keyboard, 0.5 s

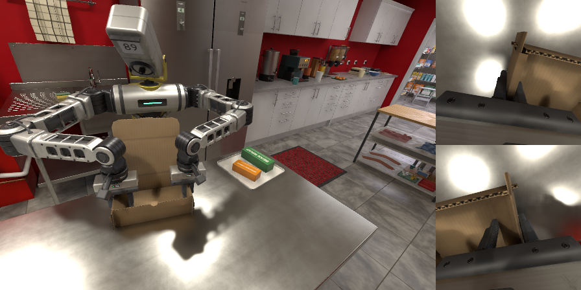R -259 507 459, 1 100 0, -95 1 -32, 40. L -65 506 524, 0 100 -1, -95 -1 -32, 9. Base. Camera 1495, 4 49 87, 100 -8 0

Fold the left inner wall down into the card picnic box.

R> r1 k2 j5 x33 L> x9
